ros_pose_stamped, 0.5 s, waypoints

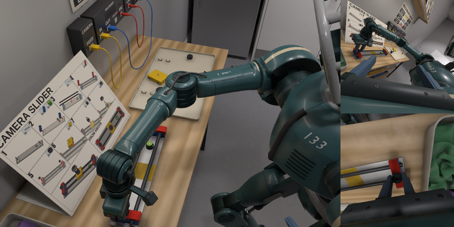R 549 27 64, 2 -2 -100, 33 94 -1, 26. L 308 243 307, 19 -97 -13, -88 -22 42, 110. Base. Camera 482 395 792, -11 -69 -71, -99 15 0
right_pose: {position: {x: 0.5495, y: 0.0271, z: 0.0640}, orientation: {x: 0.167, y: 0.986, z: -0.007, w: 0.010}}
right_gripper: {position: 0.0257}
left_pose: {position: {x: 0.3076, y: 0.2426, z: 0.3069}, orientation: {x: 0.668, y: -0.342, z: 0.406, w: 0.522}}
left_gripper: {position: 0.1100}
base: {forward: 0.0000, left: 0.0000, turn_left: 0.000}

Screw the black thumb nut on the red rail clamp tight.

right_pose: {position: {x: 0.5493, y: 0.0269, z: 0.0638}, orientation: {x: 0.662, y: 0.749, z: 0.003, w: 0.010}}
right_gripper: {position: 0.0002}
left_pose: {position: {x: 0.3075, y: 0.2426, z: 0.3070}, orientation: {x: 0.668, y: -0.342, z: 0.406, w: 0.522}}
base: {forward: 0.0000, left: -0.0001, turn_left: 0.000}
